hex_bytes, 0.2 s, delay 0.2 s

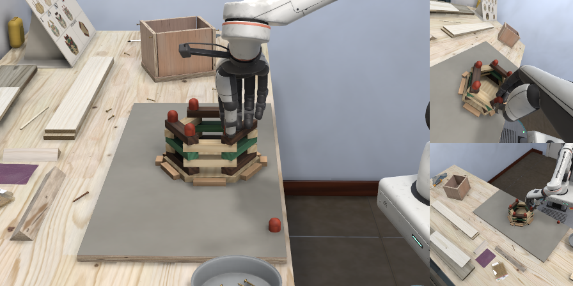R 27 593 1391, 0 100 0, -3 0 100, 14, tips 22 50 176, 30 88 178, 6 83 176, -18 81 173, -39 84 155. Base. Camera 736, 0 42 91, 100 1 0

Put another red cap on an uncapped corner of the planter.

800800800800800800E057F37D880D7FE82880D80081C80080081B80080081A800800800800
